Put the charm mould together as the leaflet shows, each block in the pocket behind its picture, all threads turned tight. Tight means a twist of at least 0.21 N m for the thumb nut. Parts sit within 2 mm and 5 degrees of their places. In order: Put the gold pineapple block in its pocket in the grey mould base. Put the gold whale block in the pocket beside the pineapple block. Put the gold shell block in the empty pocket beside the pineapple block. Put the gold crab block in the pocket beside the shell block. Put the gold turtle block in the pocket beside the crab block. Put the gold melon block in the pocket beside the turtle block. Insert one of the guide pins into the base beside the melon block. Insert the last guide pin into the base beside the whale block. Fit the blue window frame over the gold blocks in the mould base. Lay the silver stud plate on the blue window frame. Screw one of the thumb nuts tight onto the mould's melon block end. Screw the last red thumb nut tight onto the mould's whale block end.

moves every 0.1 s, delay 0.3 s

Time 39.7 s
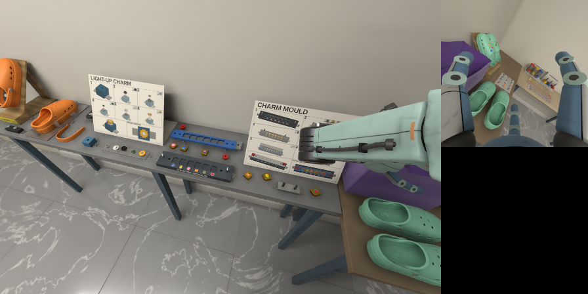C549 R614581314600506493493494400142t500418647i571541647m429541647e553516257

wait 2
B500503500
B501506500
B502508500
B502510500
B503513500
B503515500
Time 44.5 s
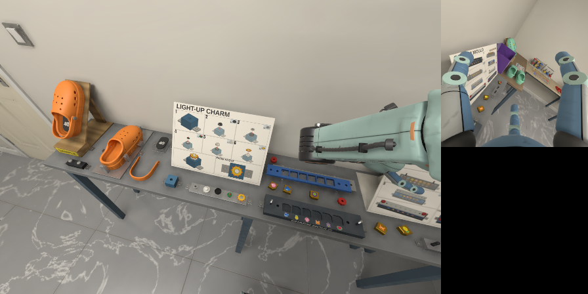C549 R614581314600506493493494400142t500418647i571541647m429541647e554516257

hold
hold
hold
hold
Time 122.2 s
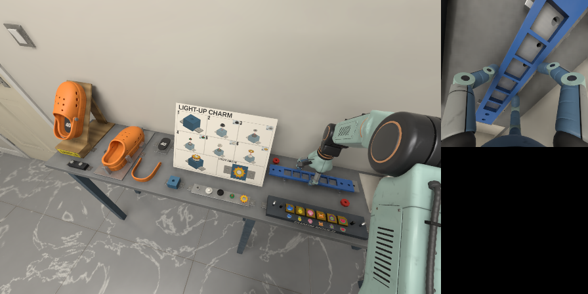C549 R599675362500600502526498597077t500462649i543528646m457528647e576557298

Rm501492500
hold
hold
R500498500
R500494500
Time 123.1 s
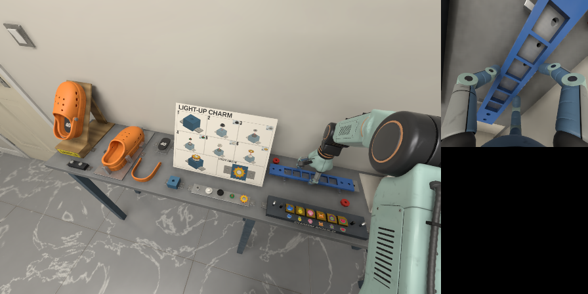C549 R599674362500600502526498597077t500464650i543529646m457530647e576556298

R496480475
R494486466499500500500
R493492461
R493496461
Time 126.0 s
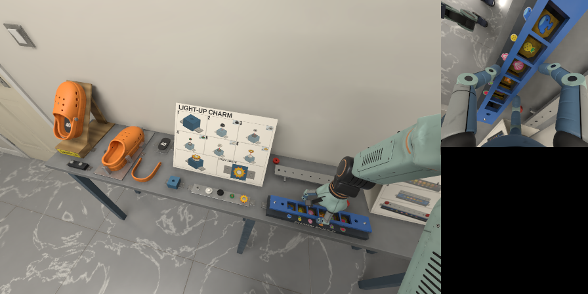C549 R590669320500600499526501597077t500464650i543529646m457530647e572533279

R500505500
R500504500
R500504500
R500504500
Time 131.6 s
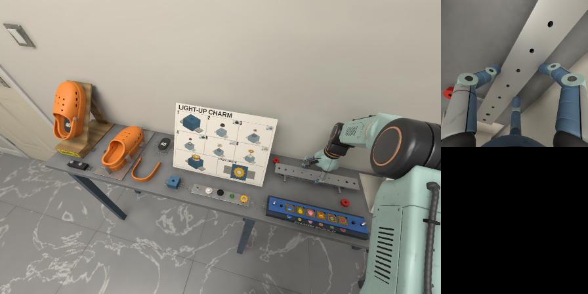C549 R606675364500600502526498597077t500464650i543530647m457529647e580560298

R488481465
R487489460
R486494458499500500500
R486497459
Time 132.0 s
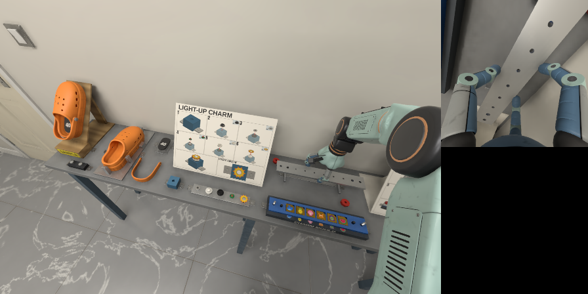C549 R604665358500600502526498597077t500464650i543530647m457529647e577549292

R486498459
R486499460
R486501460
R489505467
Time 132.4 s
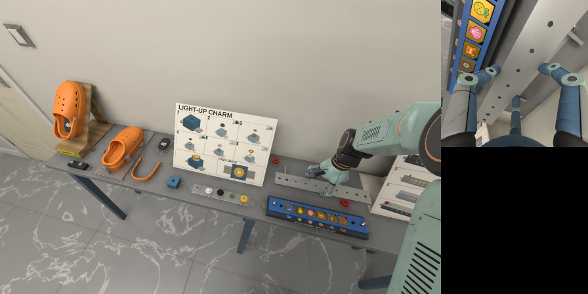C549 R597662338501600502526498597077t500464650i543530647m457529647e573535281

R492508475
R495505487
R499501497
R500499500
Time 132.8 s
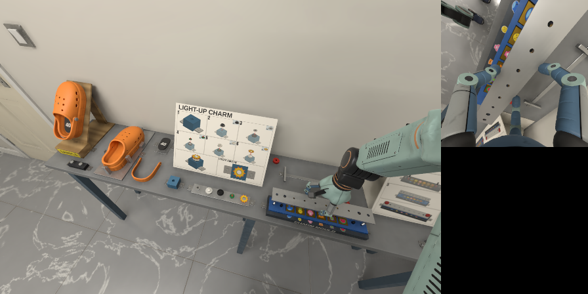C549 R592664323500600502526498597077t500464650i543530647m457529647e571530276

hold
R500499500
R500500500498500501500
R500501501496500502500
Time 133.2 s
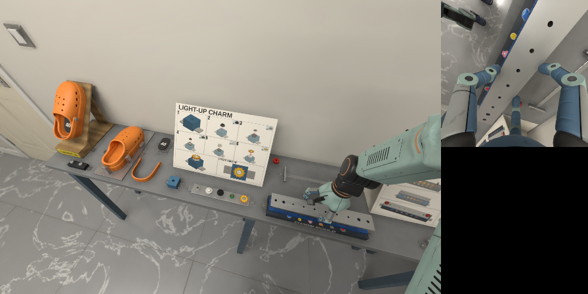C549 R591665320500600502526498597077t500464650i543529647m457529647e571530276

R501501501
R500501500
R500502500
R500503500
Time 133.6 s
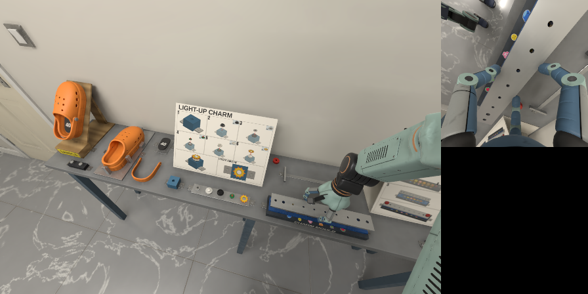C549 R591666320498600498526502597077t500464650i543529647m457529647e572531277

R500504500
R500504500
R500505500
R500504500
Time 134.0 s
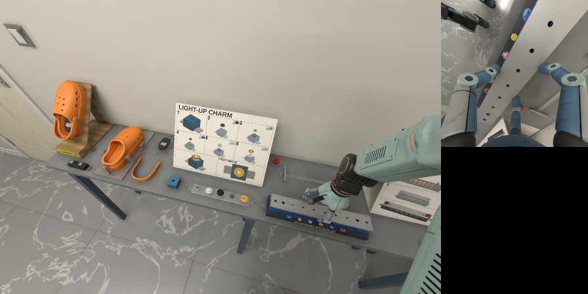C549 R591667320498600498526502597077t500464650i543529647m457529647e572532278

R500504500
R500504500
R500505500
R500504500
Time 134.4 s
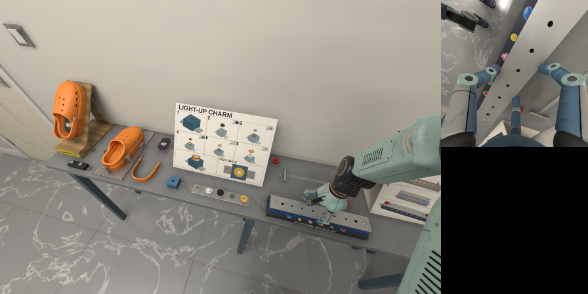C549 R591670320498600498526502597077t500464650i543529647m457529647e573533279

R500503500
R500499500
hold
Rm501495500
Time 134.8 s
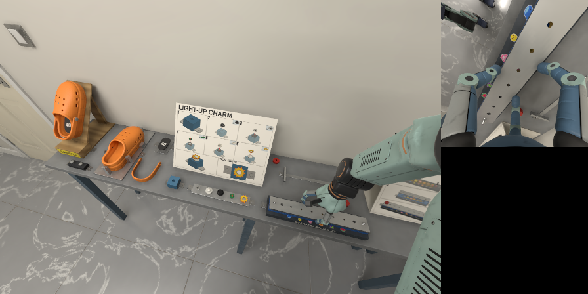C549 R591672320499600499526502597076t500465650i543528646m457528647e574534281

hold
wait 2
R500499500
R500496500
R500488500
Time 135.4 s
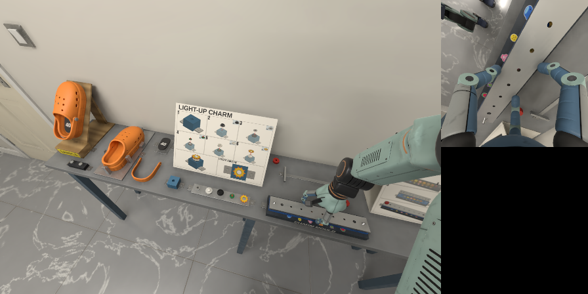C549 R591671320499600499526502597075t500465650i543528646m457528647e573534280

R500481500
R500485500
R500496500t500505499
hold
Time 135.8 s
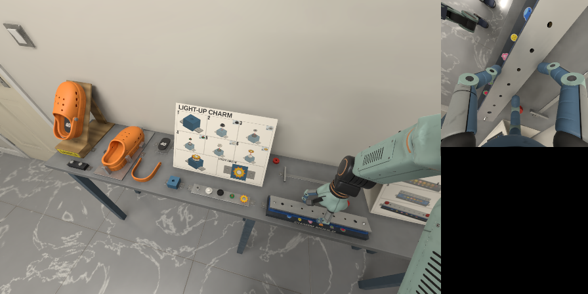C549 R591667320499600499526502597068t500471649i542524647m457524647e572531277

hold
R500500500
Rt500496499i497500500m503500500
R510500503502498499500i489495500m511495500
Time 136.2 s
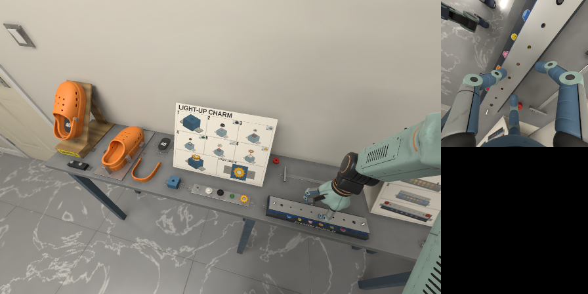C549 R591666320498600498526502597064t500476648i542523646m458523647e572531277

R523500508505496497500i489495500
R532500511511494494500i489494500m511494500
R537500512516492490500i490494500m510494500
R539500512511491492500t500505498i495497498m505497498
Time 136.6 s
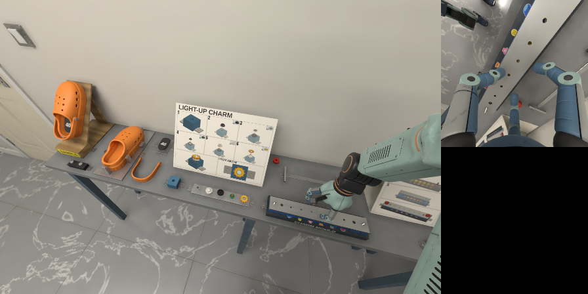C549 R594666321500600500524500597058t500473647i536521647m463521647e573531277

R541501514502490496500t500499500i499500500m501500500
R541505516493490501500t500502499i496498499m504498499
R540509516487490505500t500507498i489494497m512493497
R531514512488493506500t500514495i482489493m518489493
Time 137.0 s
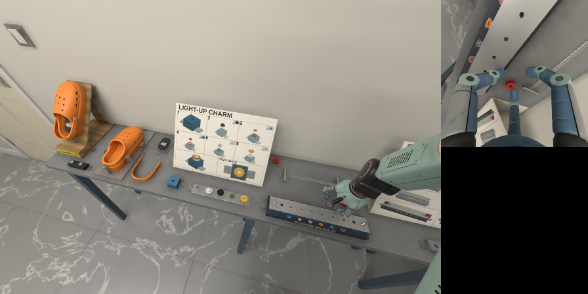C549 R613666328509598516508483598042t500475646i526515646m473515646e580533276

R520520507492495504500t500496501i501500501m499500501
R509516503t500491503
R503506501
hold
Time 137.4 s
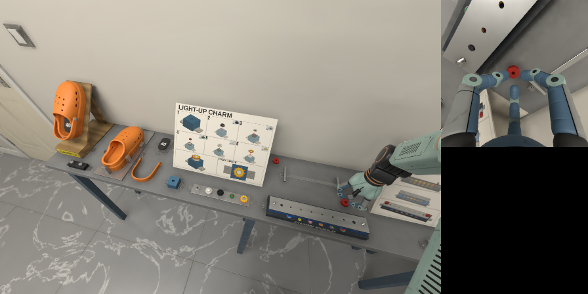C549 R625671332500600502498498600018t500483643i515508642m485508642e588543282

R500500500500500500500i502501501
hold
hold
R500504500
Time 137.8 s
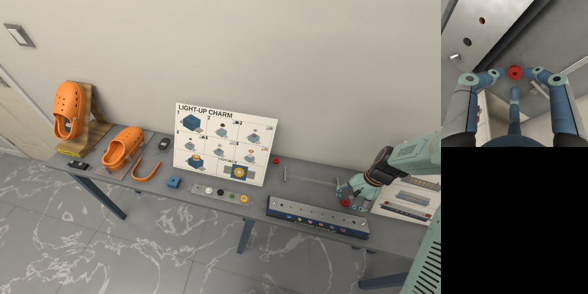C549 R627673332500600500497500600039t500472647i524513646m476513646e591548285

R500510500
R500512501
R500511500
R500507500
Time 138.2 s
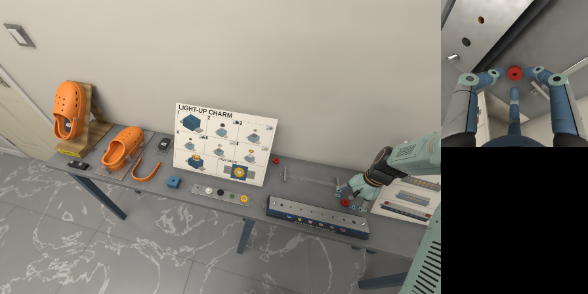C549 R627675333500600500497500600040t500472647i524514647m476514646e591548285

R500505500
hold
hold
hold
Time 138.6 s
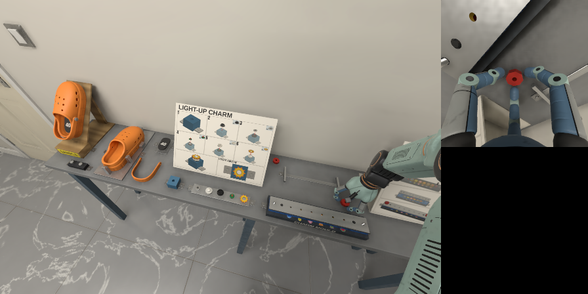C549 R627679333500600500497500600040t500472647i524514647m476514646e592551287

Rt500505500i495498500m507496500
Rm508495500
Rt500505500i495497500m504498500
Rt500505500i495497500m504498500
Rt500505500i495497500
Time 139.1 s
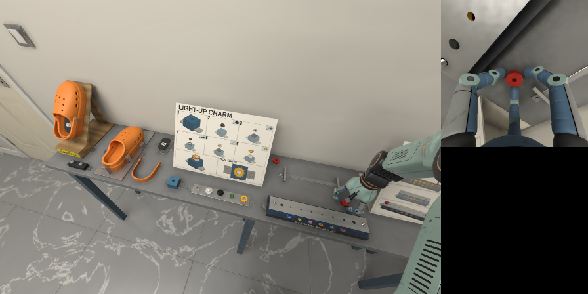C549 R627679333500600500497500600035t500474647i522513647m479512647e592552287

Rt500504498i495497497m505497498
Rt500507496i490494494m510494495
Rt500510494i487491492m514492492
R500497500500497499500t500510496i488492494m513493494
R500487499501490499500t500507497i492495496m509495496
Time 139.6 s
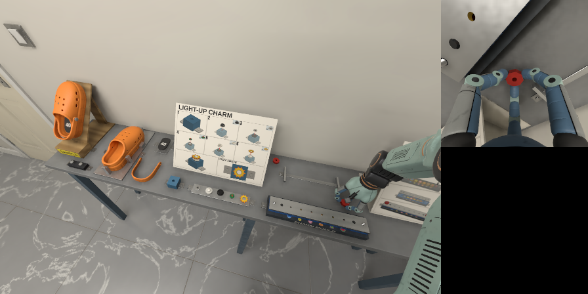C549 R627679333500600500497500600027t500478647i519511647m482510647e592552287

R499477498502480499500m508495496
R499474496504468496500
R499477492505459493500i491494496
R499481489505456492500t500508497i490493495m510494495
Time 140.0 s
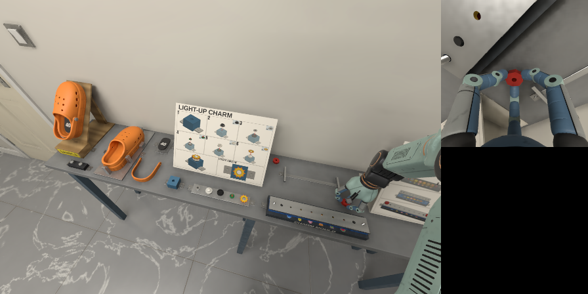C549 R627677332501600500490500599025t500478646i518511646m483509646e592550286

R499485486504456491500t500510496i489492494m512493494
R499489483500456492500i488492494
R499493482496456494500
R500496482492456498500
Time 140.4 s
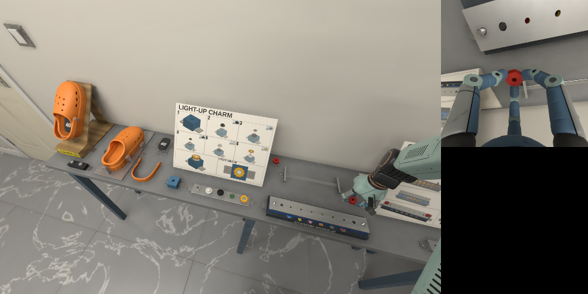C549 R627667330507599510438497578025t500478646i518511646m483509646e587539279

R500498480489456501500
R500500479489456503500
R500501478492459503500
R500501480495467502500
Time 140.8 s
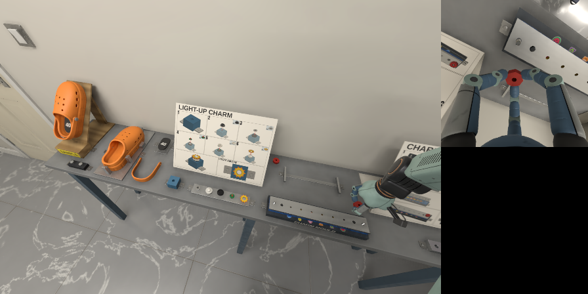C549 R626663322508599511403505522025t500478646i518511646m484509646e586534274

R499501485497476501500
R499501492499488501500
Rt500508497i491494496m509494496
Rt500507497i492495496m508494496
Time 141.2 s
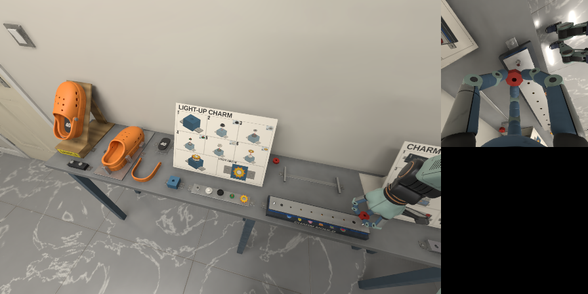C549 R626664312501600501407501463025t500478646i518511646m484509646e587534272

hold
R501500500i492495497
R503501499
R504502498
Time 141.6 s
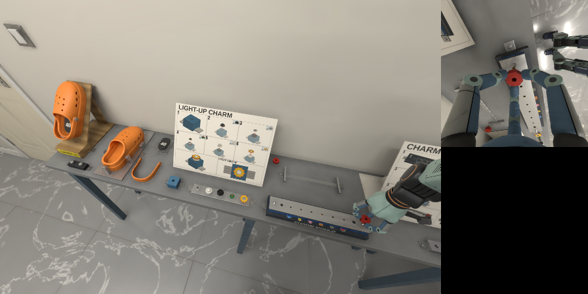C549 R626664310500600500412500453025t500478646i518511646m483509646e588533271

R504501497
R505501497
R504502498
R502502500
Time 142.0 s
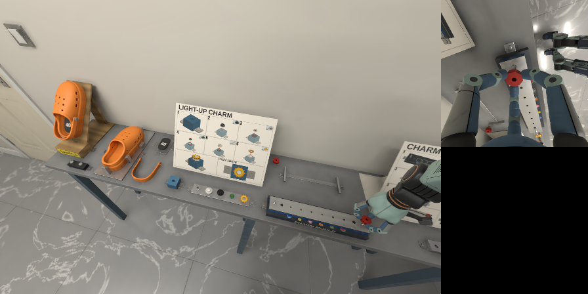C549 R627664310500600500412500453026t500478646i518511646m483509646e589534271

R500503500
R500504500
R500505500
R500505500
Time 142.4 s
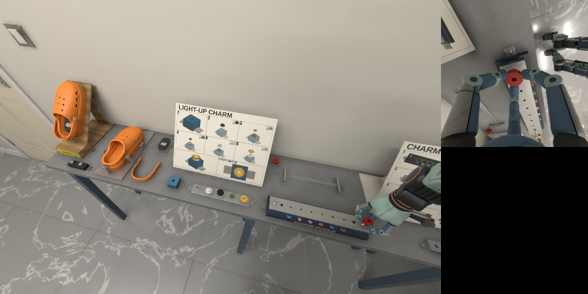C549 R628665309500600500412500453026t500478646i518511646m483509646e589534271

R500505500
R500505500
R500504500
hold
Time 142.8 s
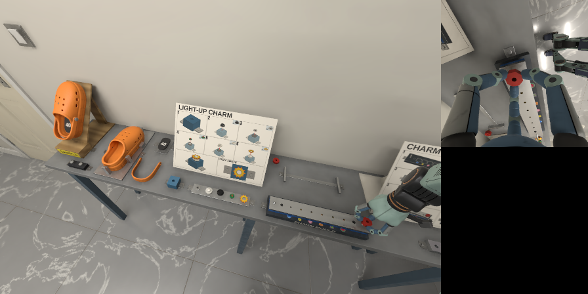C549 R628667309500600500412500453026t500478646i518511646m483509646e590535272

Rt500508497i491493495m509494495
Rt500509496i490492494m511493494
Rt500511496i489491494m512492494
R500500500500507500500i488491494m513491493
R500500500500520500500t500510496i490492495m511492494
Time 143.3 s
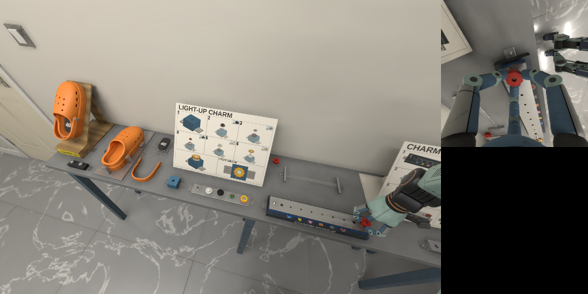C549 R628669309500600500412500453025t500478646i518511646m483509646e591536273

R501501501500535500500i489492495
R501501501500549500500m511492494
R501500500500557500500t500511496i488492494m512491494
R502501500500559500500t500513494i486491492m514490492
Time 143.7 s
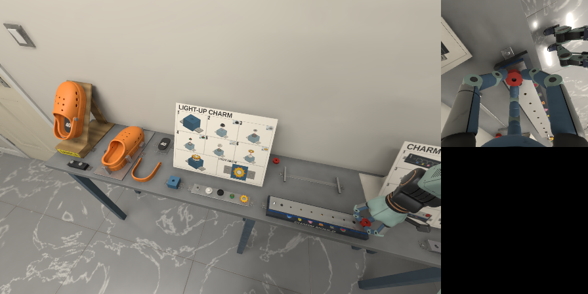C549 R628669309500600500404500472025t500478646i518510646m484509646e591536273

R502501500499559500500t500514494i484490491m516489491
R501500500499559500500t500514494i483489491m516488490
R501501499500560500500
R501501499500559500500
